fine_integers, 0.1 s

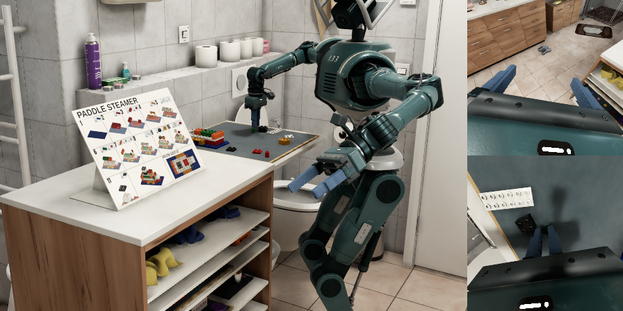R 332 -391 926, 0 -1 -100, 58 81 -1, 13. L 356 837 1098, 82 33 -47, 23 -94 -25, 110. Base. Camera 570 1891 1506, -6 -95 -30, -100 6 0
33207,-39126,92606,9585,29909,-135,1311,35553,83715,109820,-24367,-1094,-13740,11000,0,0,0

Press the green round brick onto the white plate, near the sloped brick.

33513,-39045,92406,9585,29912,-137,1311,35551,83720,109813,-24366,-1093,-13738,11000,17,-1,1
